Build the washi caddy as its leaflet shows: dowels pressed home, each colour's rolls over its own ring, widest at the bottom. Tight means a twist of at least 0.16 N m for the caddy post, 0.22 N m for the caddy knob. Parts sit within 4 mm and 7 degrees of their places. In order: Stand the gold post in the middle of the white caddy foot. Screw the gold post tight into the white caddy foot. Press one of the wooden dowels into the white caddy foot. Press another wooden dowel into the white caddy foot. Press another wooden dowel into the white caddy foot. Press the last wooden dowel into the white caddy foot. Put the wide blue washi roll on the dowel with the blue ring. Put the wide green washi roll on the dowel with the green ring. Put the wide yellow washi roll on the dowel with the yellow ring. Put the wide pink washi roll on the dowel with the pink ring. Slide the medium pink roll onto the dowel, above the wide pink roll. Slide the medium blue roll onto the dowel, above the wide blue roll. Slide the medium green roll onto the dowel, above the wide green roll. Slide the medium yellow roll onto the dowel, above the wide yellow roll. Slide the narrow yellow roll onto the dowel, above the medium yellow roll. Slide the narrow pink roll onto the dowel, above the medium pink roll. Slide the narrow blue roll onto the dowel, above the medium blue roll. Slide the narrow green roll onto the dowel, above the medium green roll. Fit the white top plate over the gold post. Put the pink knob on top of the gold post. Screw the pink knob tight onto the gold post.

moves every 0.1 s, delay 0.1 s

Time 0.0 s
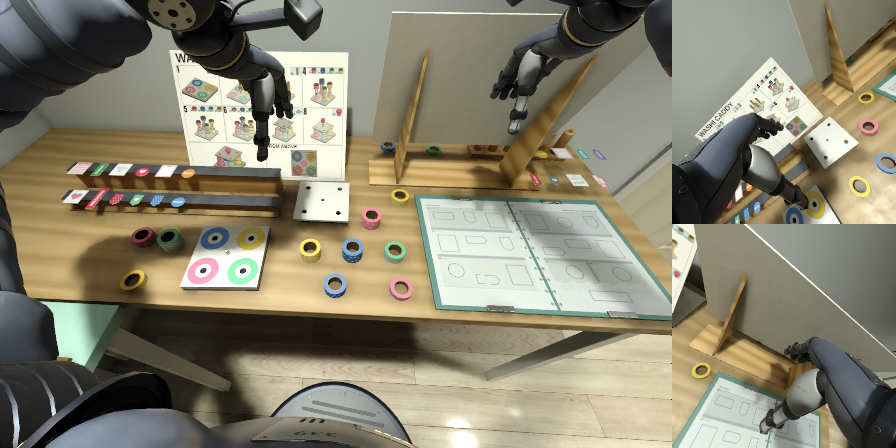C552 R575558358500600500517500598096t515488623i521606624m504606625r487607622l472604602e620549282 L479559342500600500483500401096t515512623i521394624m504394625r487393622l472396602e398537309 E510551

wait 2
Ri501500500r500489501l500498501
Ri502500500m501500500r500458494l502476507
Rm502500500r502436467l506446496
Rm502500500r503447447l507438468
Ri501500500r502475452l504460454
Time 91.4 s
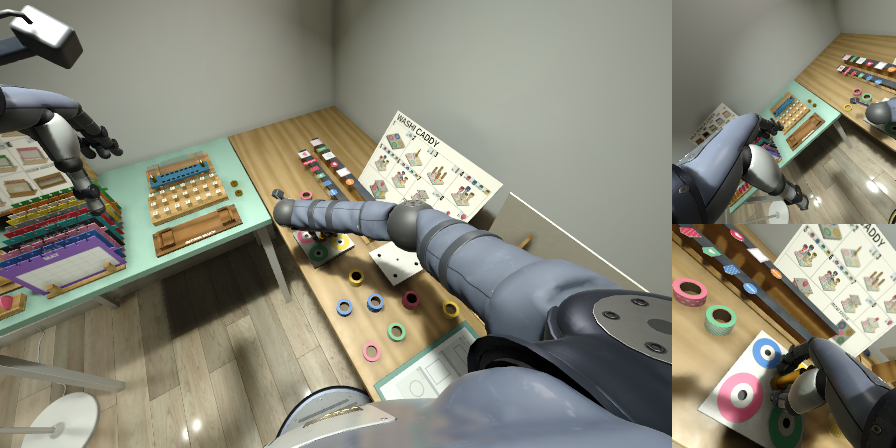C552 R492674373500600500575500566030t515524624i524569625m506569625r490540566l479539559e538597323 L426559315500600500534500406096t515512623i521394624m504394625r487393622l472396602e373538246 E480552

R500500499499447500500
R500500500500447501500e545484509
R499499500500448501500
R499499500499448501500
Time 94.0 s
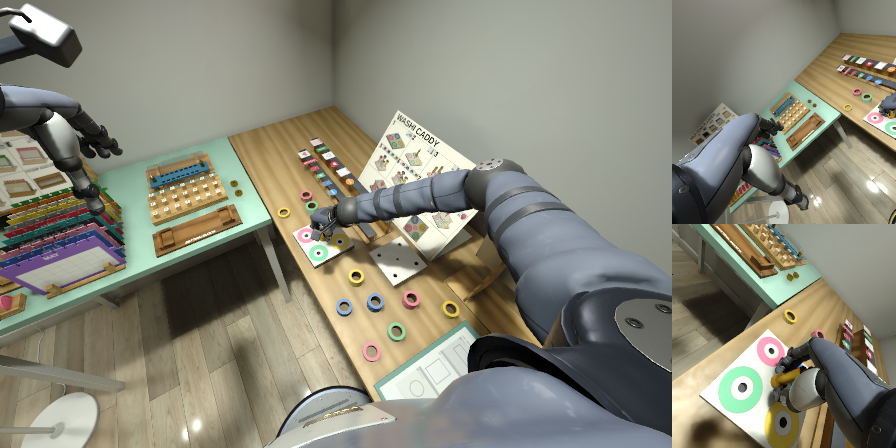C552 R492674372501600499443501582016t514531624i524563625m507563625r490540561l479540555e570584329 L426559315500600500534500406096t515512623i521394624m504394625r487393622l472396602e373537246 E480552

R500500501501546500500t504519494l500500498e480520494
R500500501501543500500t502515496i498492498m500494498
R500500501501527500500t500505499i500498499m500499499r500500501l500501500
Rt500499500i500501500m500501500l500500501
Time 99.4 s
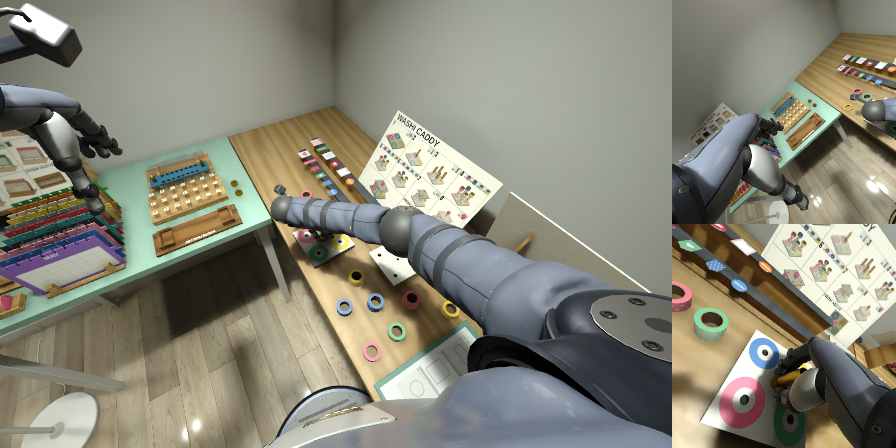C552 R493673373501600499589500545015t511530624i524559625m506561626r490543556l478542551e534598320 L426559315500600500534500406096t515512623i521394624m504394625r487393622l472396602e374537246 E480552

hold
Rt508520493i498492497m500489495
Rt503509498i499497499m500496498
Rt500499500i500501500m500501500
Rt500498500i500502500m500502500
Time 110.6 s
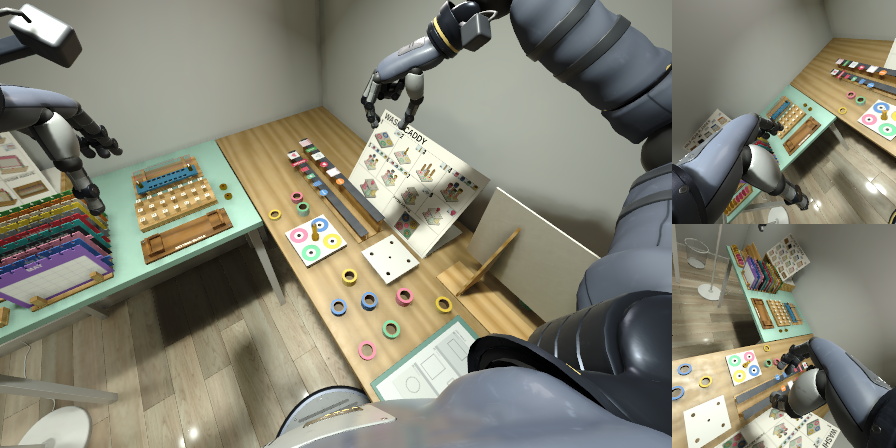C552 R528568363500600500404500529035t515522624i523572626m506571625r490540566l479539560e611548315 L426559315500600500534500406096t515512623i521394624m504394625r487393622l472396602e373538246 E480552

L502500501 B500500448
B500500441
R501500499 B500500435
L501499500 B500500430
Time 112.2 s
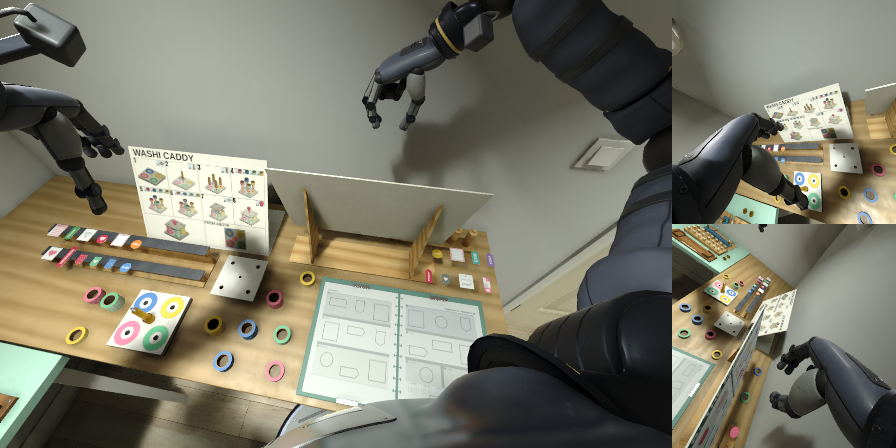C552 R528568363500600500404500529035t515522624i523572626m506571625r490540566l479539560e609548316 L427559316500600500534500406096t515512623i521394624m504394625r487393622l472396602e373537244 E480552

L499500498 B500500462
R498500500 B500500471
L498500499 B500500481
B500500491
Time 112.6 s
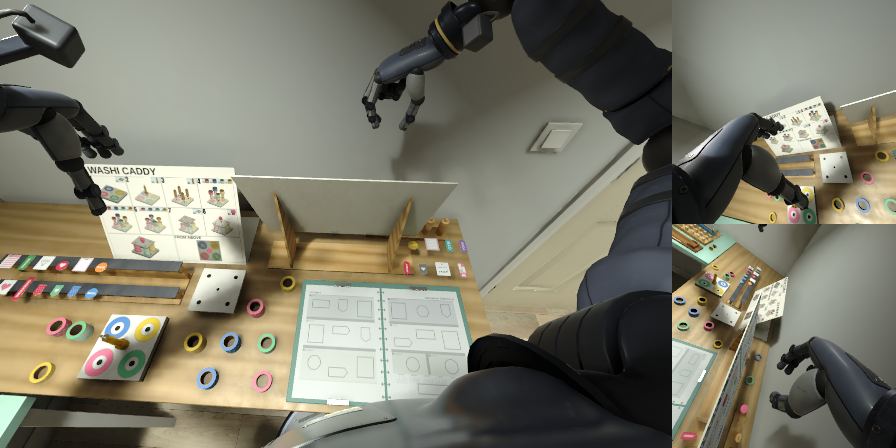C552 R528568363500600500404500529035t515522624i523572626m506571625r490540566l479539560e610548315 L426559316500600500534500406096t515512623i521394624m504394625r487393622l472396602e373537246 E480552

hold
R498499499
hold
R500500500
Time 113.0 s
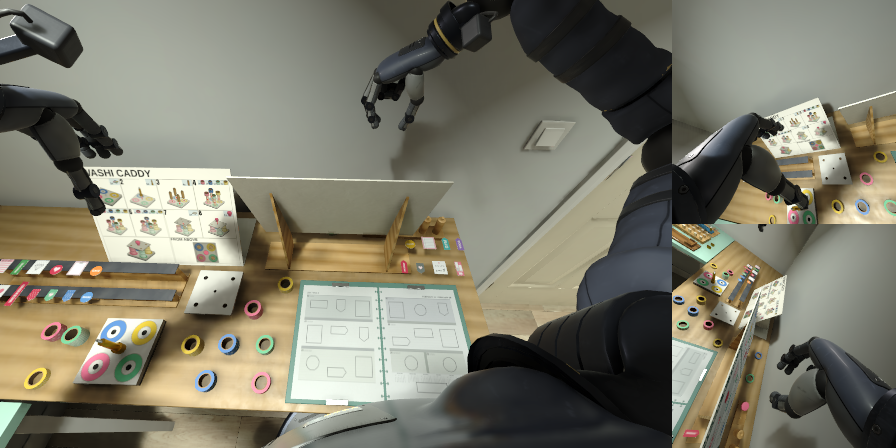C552 R528568363500600500404500529035t515522624i523572626m506571625r490540566l479539560e611548315 L426559315500600500534500406096t515512623i521394624m504394625r487393622l472396602e373538246 E480552

hold
hold
hold
R501501500t500499500i500501499m500501500
R506507502500501500500
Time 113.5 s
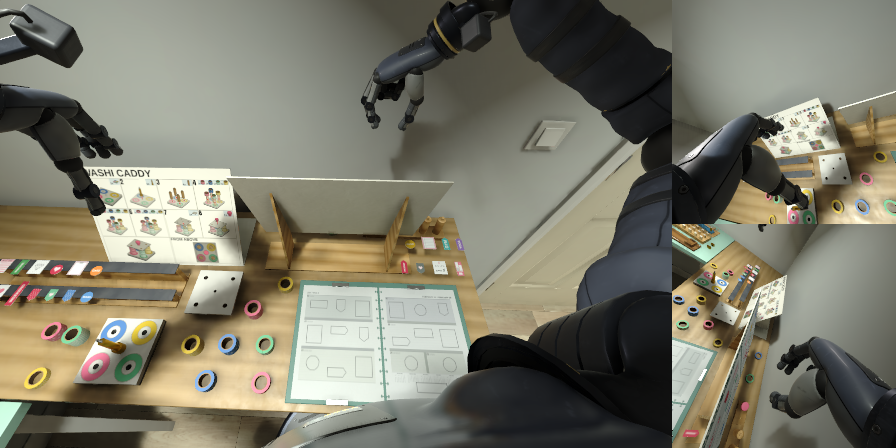C552 R528568363500600500404500529035t515522624i523572626m506571625r490540566l479539560e611548315 L426559315500600500534500406096t515512623i521394624m504394625r487393622l472396602e373538246 E480552

R513515504500503500500i500501500
R523527507500504500500m500501500
R531537510500505500500
R537543511500506500500
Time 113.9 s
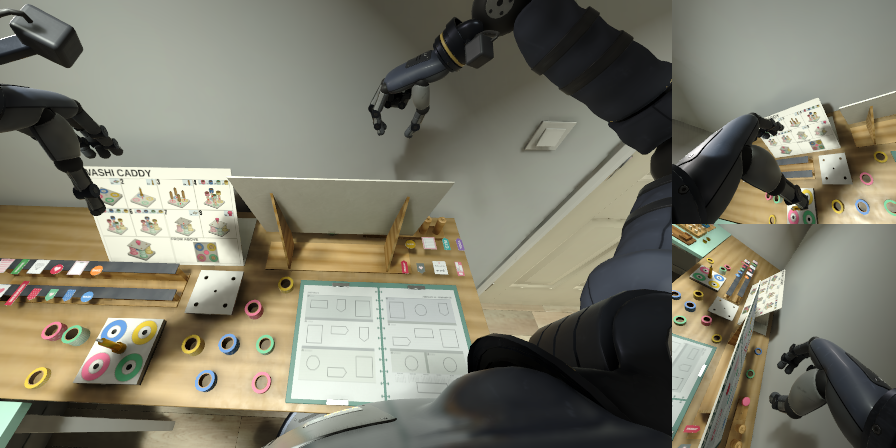C552 R533575365500600500405500533036t515521624i523573625m506572625r490540566l479539560e615551311 L426559315500600500534500406096t515512623i521394624m504394625r487393622l472396602e373538246 E480552

R539546512500506500500
R539546512500506500500
R539545511501507500500
R539545511501508500500
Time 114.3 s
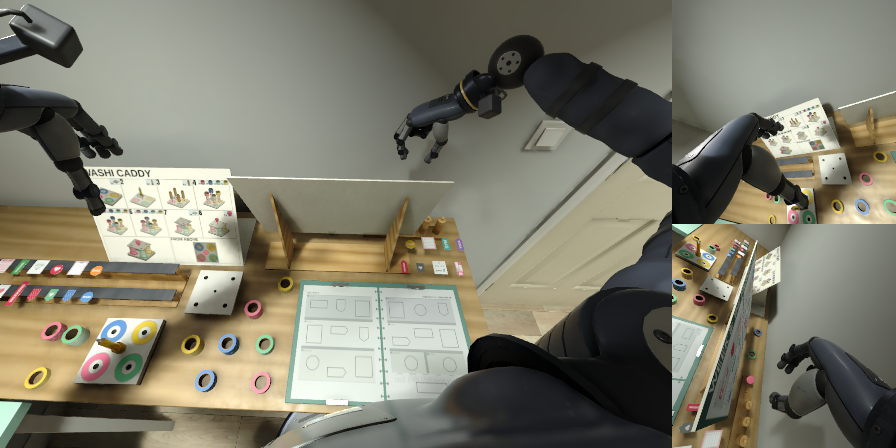C552 R550595370500600499409500541037t515521624i523573626m506573625r490540566l479539560e622555302 L426559315500600500534500406096t515512623i521394624m504394625r487393622l472396602e373538246 E480552

R538546510500509500500
R537547509500511500500
R536548509500514500500
R535549509500516500500
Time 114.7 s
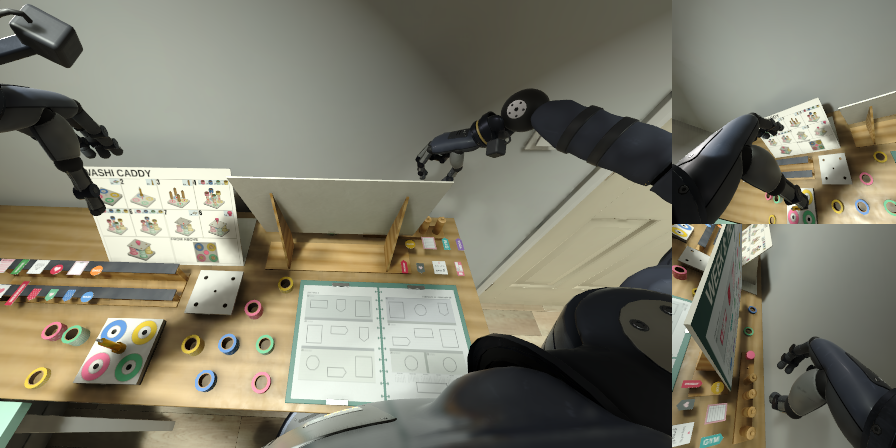C552 R569618375500600500417500556037t515521624i523573626m506573625r490540566l479539560e626557295 L426559315500600500534500406096t515512623i521394624m504394625r487393622l472396602e373538246 E480552

R533550509501517499500
R530551508501517499500
R526550507500516500500
R518541505500512500500e494509510
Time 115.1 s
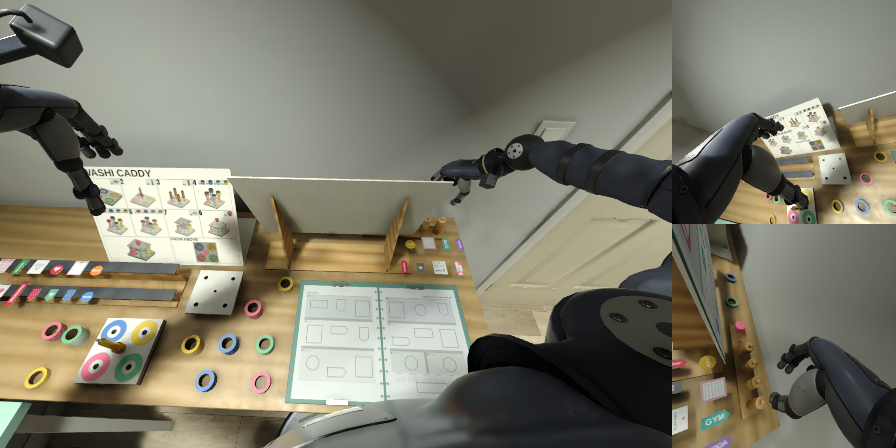C552 R581637378500600500431500573037t515521624i523573626m506573625r490540566l479539560e626559295 L426559315500600500534500406096t515512623i521394624m504394625r487393622l472396602e373538246 E480552

R509530503501507500500
R503515502
hold
R500499500
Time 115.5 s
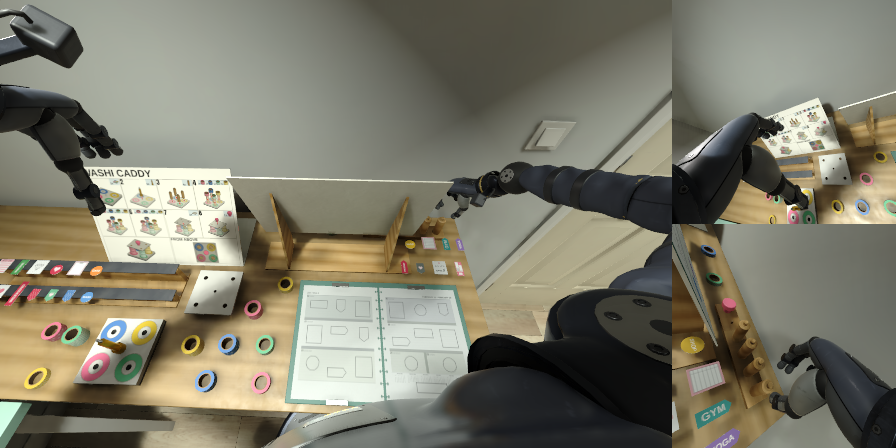C552 R587651380500600500441500581037t515521624i523573626m506573625r490540566l479539560e624562297 L426559315500600500534500406096t515512623i521394624m504394625r487393622l472396602e373538246 E480552

hold
R500501500
R500509500
R500517499
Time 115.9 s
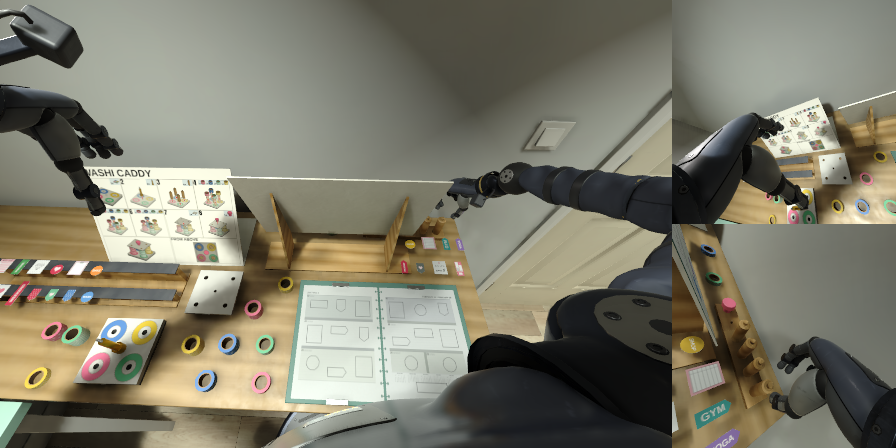C552 R587651380500600500441500580037t515521624i523573626m506573625r490540566l479539560e624562298 L426559315500600500534500406096t515512623i521394624m504394625r487393622l472396602e373538246 E480552

R500523500
R499525500t500503500i500497500m500496500
R500522500t501505499i500497499m500498499l500500499
R500517500t500503500i500497500m500497500l500501500
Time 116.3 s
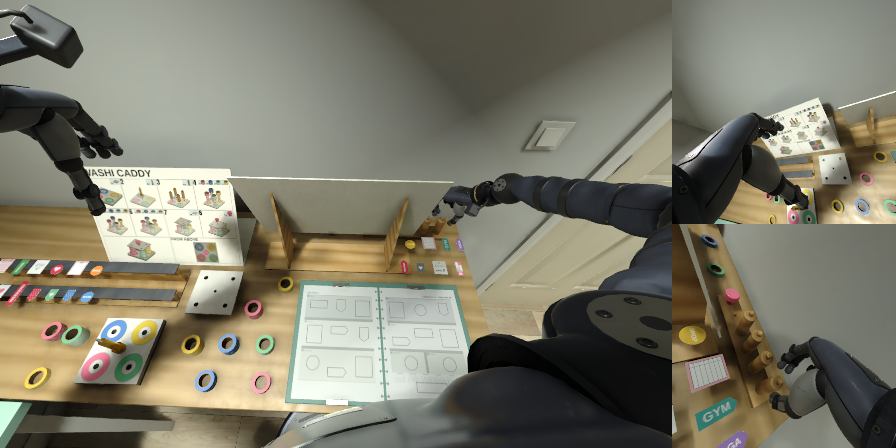C552 R587660380500600500441500580036t515521624i523572626m506572625r490540566l479539560e622567300 L426559315500600500534500406096t515512623i521394624m504394625r487393622l472396602e373538246 E480552

R500510500t500506499i500497499m500498499l500500499
Rt501513498i500493499m500494499r500500497l500501498
Rt500502500i500499500m500499500r499500500l501500500
Rt501507499i500496500m500496500r500500498l500500499
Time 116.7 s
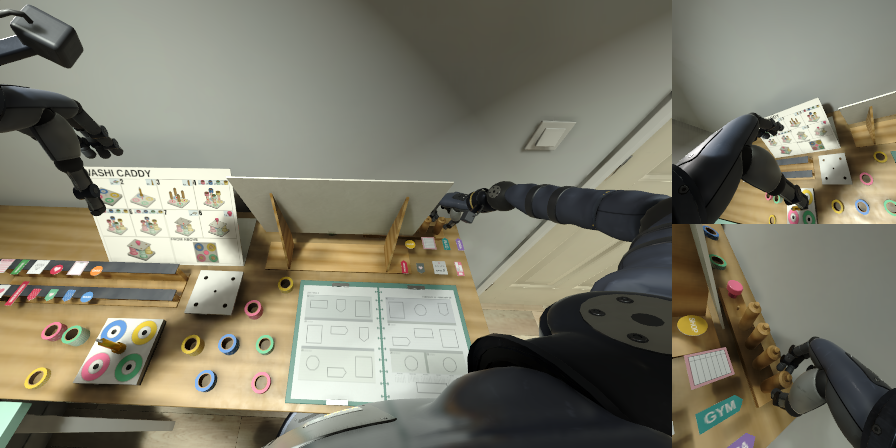C552 R587665380500600500441500580024t515529623i523567625m506568624r490540565l479539559e620570301 L426559315500600500534500406096t515512623i521394624m504394625r487393622l472396602e373538246 E480552

Rt499492502i500503501m500503502r500500502l500500501
Rm500502501l500500501
Rt500499500i500499500m500499500
Rt501515496i499492498m500492497r500500498l500500499
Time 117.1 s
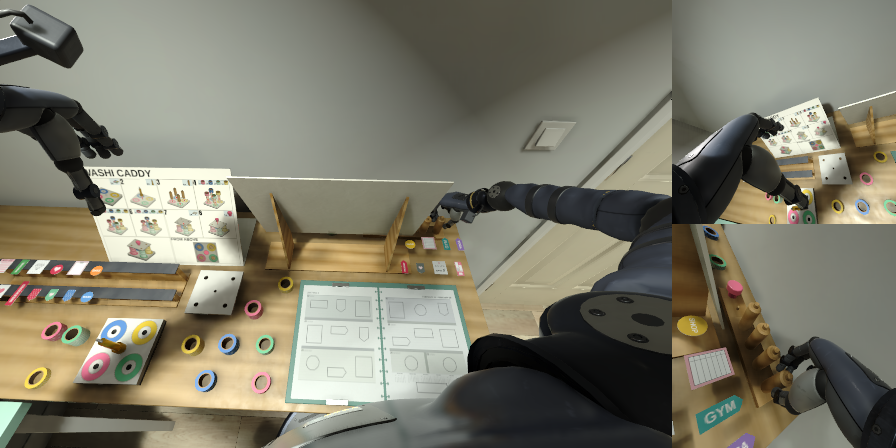C552 R587665380500600500441500580029t515525625i524569626m506569626r490540566l479539559e620570301 L426559315500600500534500406096t515512623i521394624m504394625r487393622l472396602e373538246 E480552

Rt503526492i499487497m500488496r500500497l501500497
Rt500500501i500499501m500496501r500500501l500500501
Rt500504499i500497499m500498499r500500501l500500501
Rt501514495i499492497m499493497r500501499l500500499
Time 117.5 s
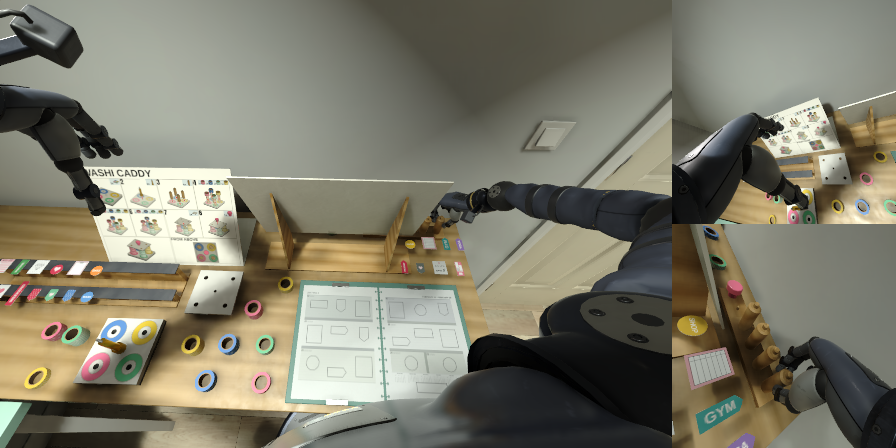C552 R587665380500600500441500580018t515532623i524565625m507565625r490540564l479539558e620570301 L426559315500600500534500406096t515512623i521394624m504394625r487393622l472396602e373538246 E480552

Rt503525490i498488496m499490495r500500497
Rr500500497
Ri498488497m500489496r500500497l501501498
Rt502522492i498487496r500500497l501501498
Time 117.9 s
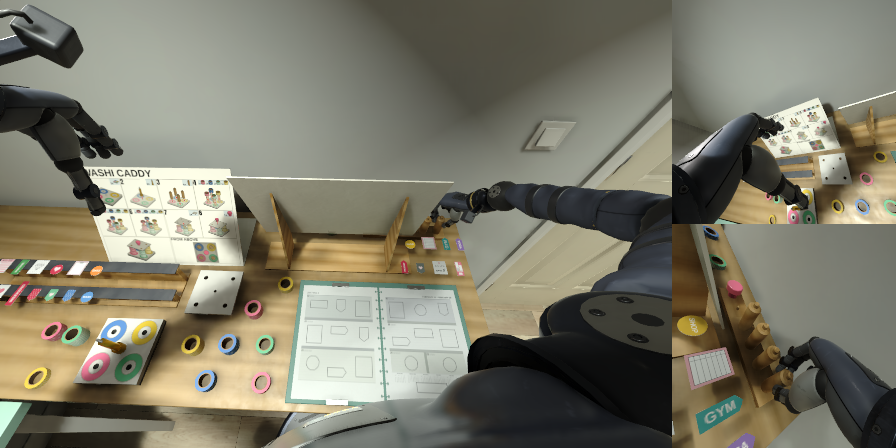C552 R587665380500600500441500580017t516533623i523564625m506564624r490540563l479539557e620570301 L426559315500600500534500406096t515512623i521394624m504394625r487393622l472396602e373538246 E480552

Rl501501498
R500497500r500500497l500500498
R500485500
R498470499500499499500r500501497l500500498
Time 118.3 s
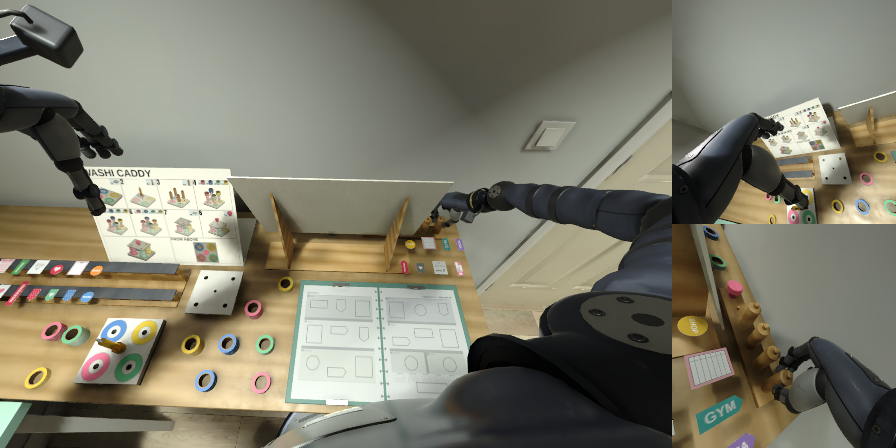C552 R587664380500600500441500580017t516533623i523564625m506564625r490540559l479540554e621568300 L426559315500600500534500406096t515512623i521394624m504394625r487393622l472396602e373538246 E480552

R492454497500494500500
R485444495500489500500
R478441493499485500500t501522492r499501499l500501499
R472443492499482500500
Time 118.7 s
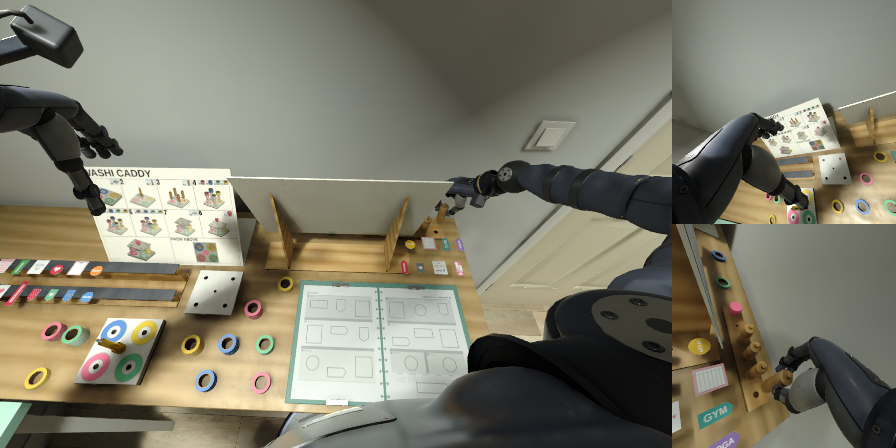C552 R583647379500600501434500575017t516533623i523564625m506564625r490541557l479540552e625561297 L426559315500600500534500406096t515512623i521394624m504394625r487393622l472396602e373538246 E480552

R468445492500481500500
R465445492500482500500r500501499l500501499
R464446491499485500500
R463447490499487501500e495494510
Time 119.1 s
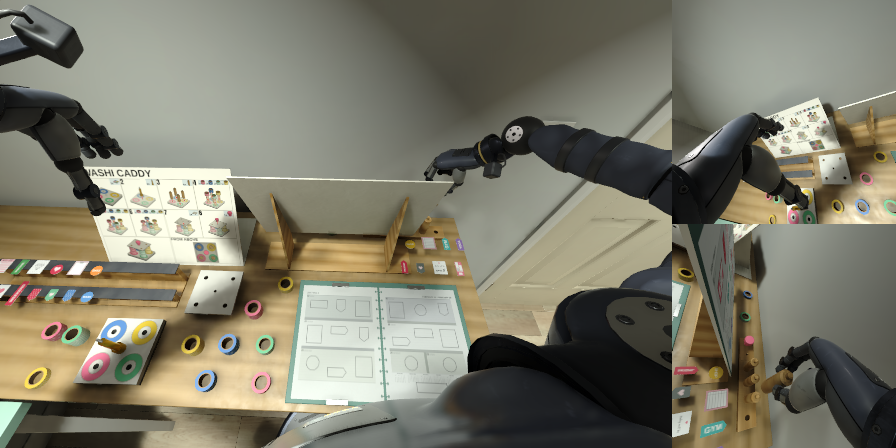C552 R570622375501600501417500555017t515532623i523564625m506564625r490542557l478542552e626557295 L426559315500600500534500406096t515512623i521394624m504394625r487393622l472396602e373538246 E480552

R462449490499490501500e494494512
R461449490499492500500e492493515
R461450489499494500500
R461450490500494500500
